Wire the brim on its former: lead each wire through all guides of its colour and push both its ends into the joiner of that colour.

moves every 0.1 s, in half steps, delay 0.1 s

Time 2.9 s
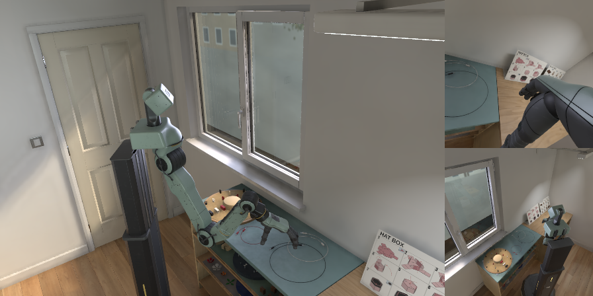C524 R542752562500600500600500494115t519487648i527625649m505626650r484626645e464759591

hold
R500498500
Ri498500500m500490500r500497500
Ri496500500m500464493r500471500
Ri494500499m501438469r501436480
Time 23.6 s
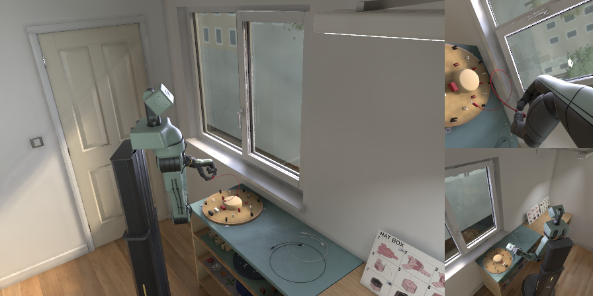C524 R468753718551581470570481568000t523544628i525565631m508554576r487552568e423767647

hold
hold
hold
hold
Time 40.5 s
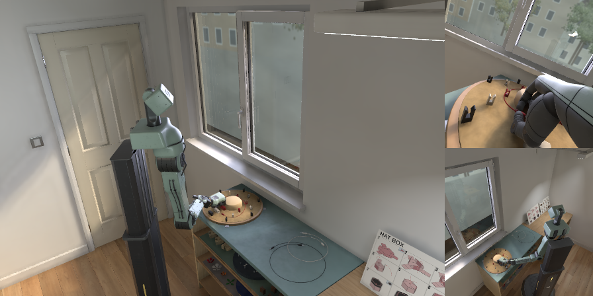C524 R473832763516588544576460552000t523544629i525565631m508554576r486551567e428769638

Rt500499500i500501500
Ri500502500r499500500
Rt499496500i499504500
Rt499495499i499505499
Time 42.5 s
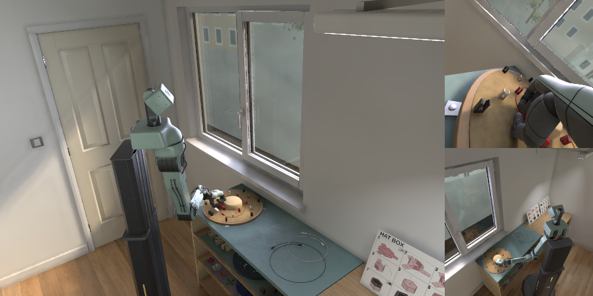C524 R471834767521597512565477572002t522540629i524572631m508552590r486549581e430765651

hold
hold
Rt500502500i500499500
Rt500505500i501495500
Rt500505500
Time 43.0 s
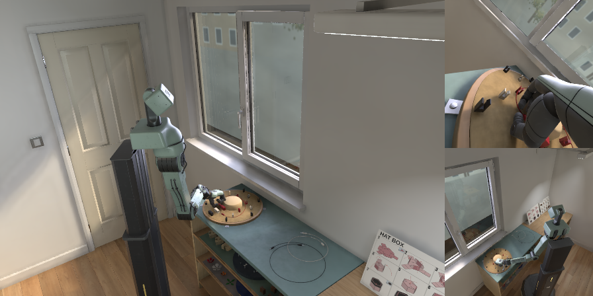C524 R471834767522597511564477573001t522542629i524571631m508552590r487549580e430765652

Rt500504500i501495500
Rt500504500i500495500
Ri500494499
Rt500505499i500499499
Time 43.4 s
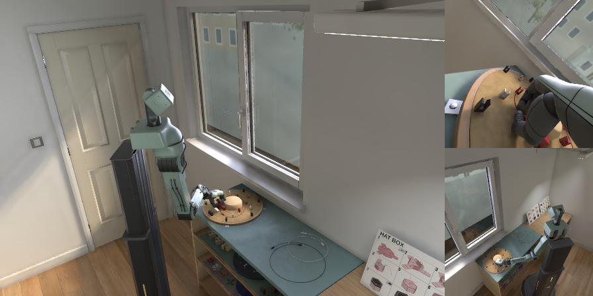C524 R471834767522597511564477573000t522546630i525566632m508552590r487549580e430765652

Rt500505499
Rt500506499
hold
Rt501504497i501495497r500500499
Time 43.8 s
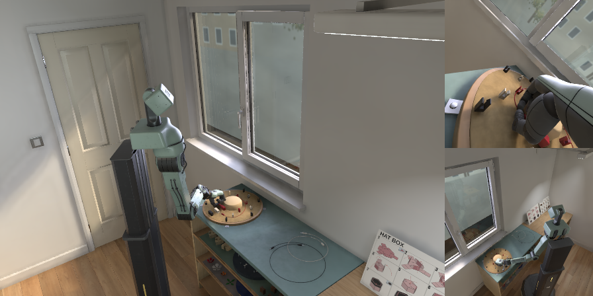C524 R471834767522597511564477573000t522549630i525567632m508552590r487549580e430765652

Rt502511493i503488493m500500497r500500496
Rt502513491i503486492m500499496
Rt502513492i502487493m500500496r500500496
Rt502514491i501486492m500500496r500500497
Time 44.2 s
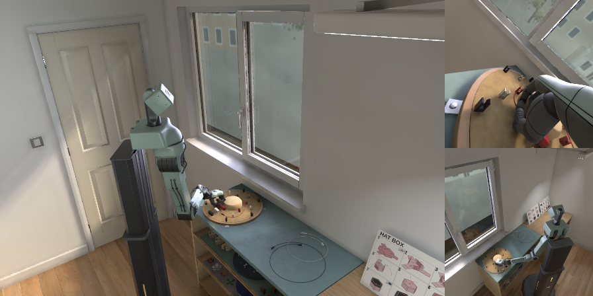C524 R471834767522597511564477573000t523551628i527563629m508552586r487549576e430765652

Rt503517489i502484490m500500496r500500497
Rt504520487i504482489m500500496r500500497
Rt505523484i505479486m500500496r500501497
R501500496t505524483i505478484m500500496r500501497
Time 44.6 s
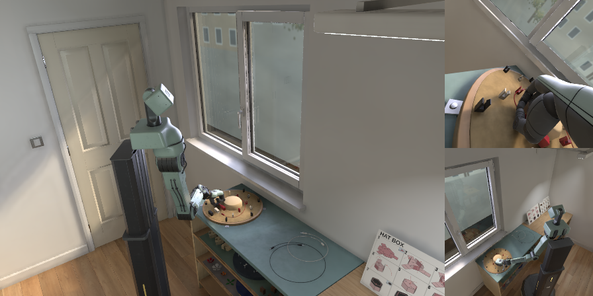C524 R471834767522597511564477573000t522551628i525563629m508552581r487549572e430765652

R504498491m500500497r500501497
R507500486m500501497r500501497
R509502485r500501498
R510502483m500502498r500502499
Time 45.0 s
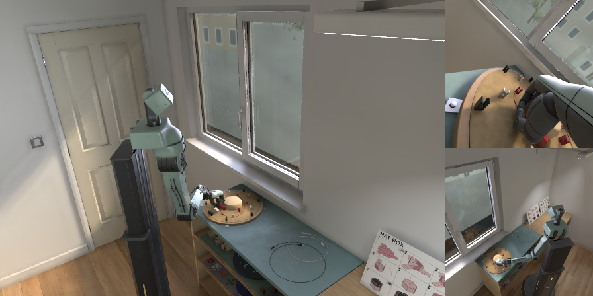C524 R471834766522597511564477573000t522551628i525563629m508553577r487550568e430766651

R514500482
R516502480
R517502477i505478485
hold
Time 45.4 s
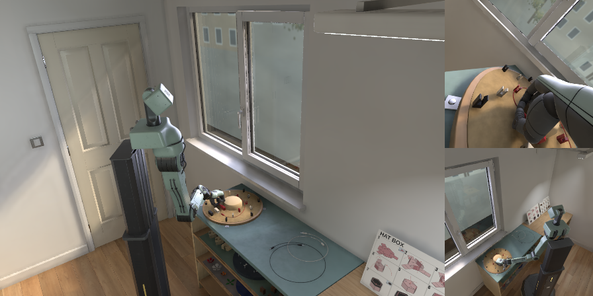C524 R472833764522597511564477573000t523551628i525563629m508554575r487552568e430766649

R513504486
Ri505478484
hold
hold
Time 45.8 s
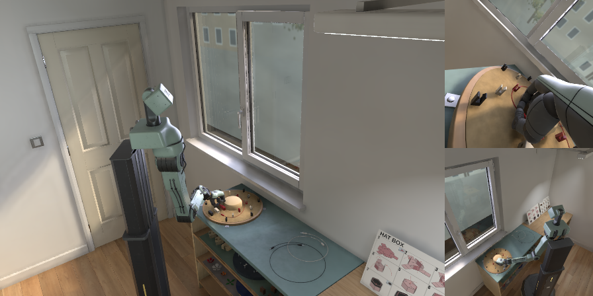C524 R472833764522597511564477573000t524551628i525564629m508554575r487552568e430766648

R510504491
R507504496
R506504499
R502504501
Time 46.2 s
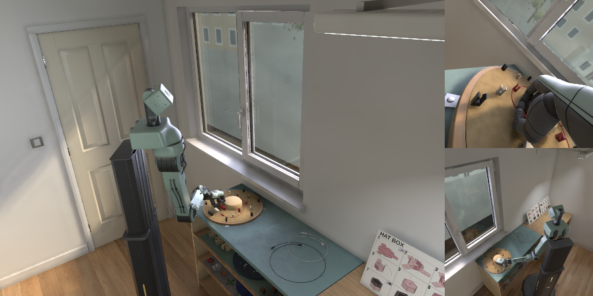C524 R472833764522597511564477573000t523551628i525563630m508554575r487552568e430766649

R503504503
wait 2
Rt504523484i505479486m500500501r500499500
R502504501t501513491i502489492m500499506r500498504
Rt499499498i500501499m500498509r500497508
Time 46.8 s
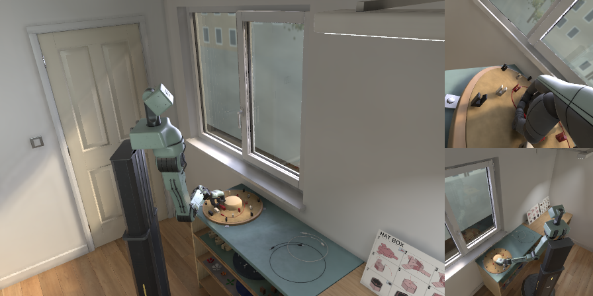C524 R472833764522597511564477573000t523550628i525563630m508554576r487552568e430766650

Rt498493500i498506501m500497509r500499507
R502504501t497492500i496507501m499501510r500499507
R502504501t498493501r500499505
Rt499497501m499503507
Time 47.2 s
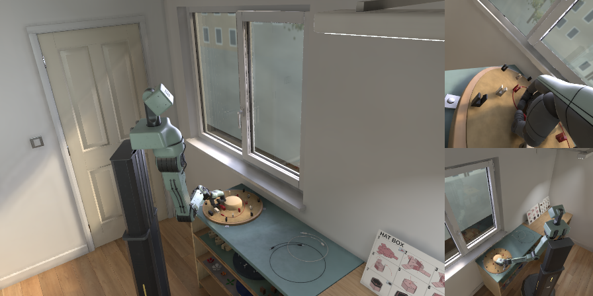C524 R472833764522597512564477573000t522544628i524569630m508551586r487549576e430766649

Rt500500501i500499500
Rm500501503
hold
hold
R502496500t501497500i500503500m500501500
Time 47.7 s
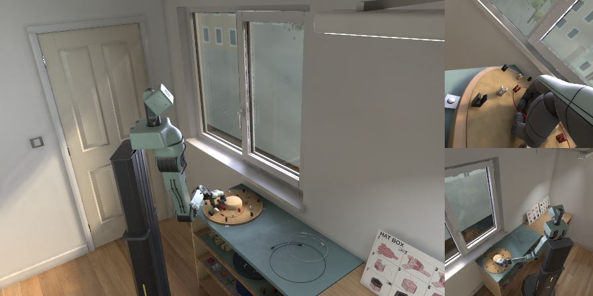C524 R472833764522597511564477573001t522542629i524571631m507553592r487548580e430766650

R501486498t500495500i499505500m500500499
R501472498t500496499m500500498
R501462496m500499498
R504462484500504502500
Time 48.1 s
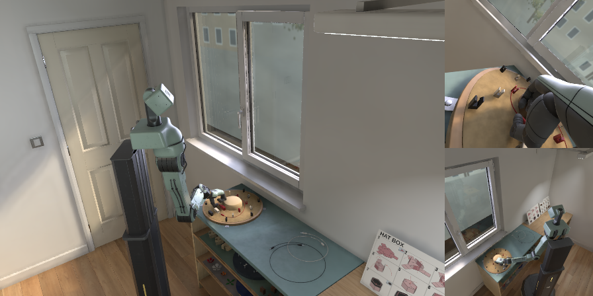C524 R472830764522597511564477573007t522538629i524575631m508553591r487548580e430766649

R508470467499506504500
R516484447498508507500
R522494429498512509500
R523500420499514511500
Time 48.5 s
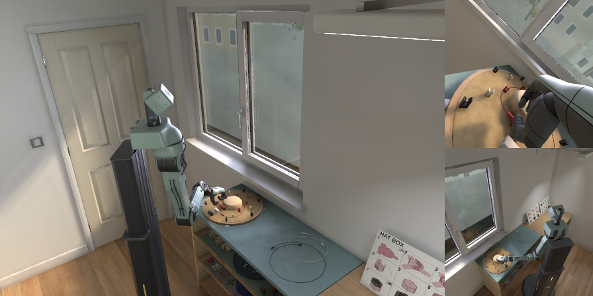C524 R474824757519598510568480571008t522537628i523576631m508553590r487548580e429768642

R523502418497514511500
R522504422496512509500
R522502431498512509500
R516502447499510506500
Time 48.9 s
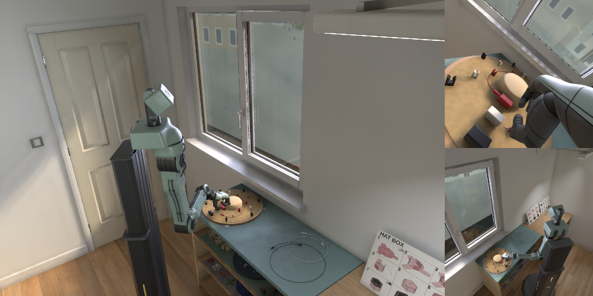C524 R478824739512599507576486564008t522537628i523576631m508552590r487548580e428770629

R510502467499506504500
R504500484
hold
hold
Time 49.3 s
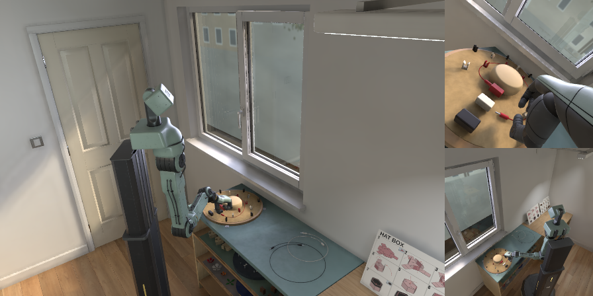C524 R481824731508599507579489560008t522537628i523576631m508552590r487548580e427771624

hold
hold
R497512505
R492526510
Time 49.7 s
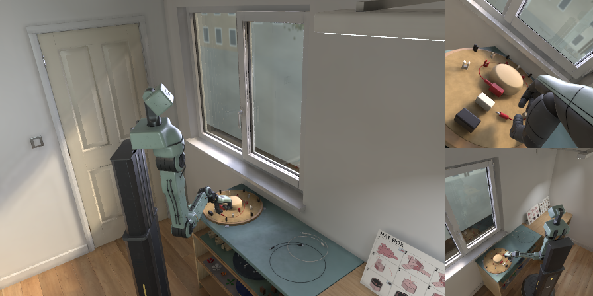C524 R481824731509599506579489560008t522537628i523576631m508552590r487548580e427771624

R491532513500498500500
R492532510
R495530505
R498526500
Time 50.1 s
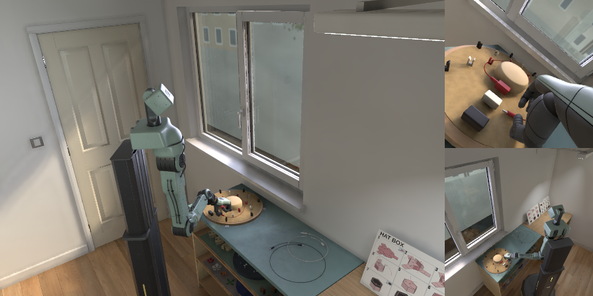C524 R479830733508599506579489560008t522537628i523576631m508552590r487548580e427771625

R500520500
R502516500
hold
R500506498
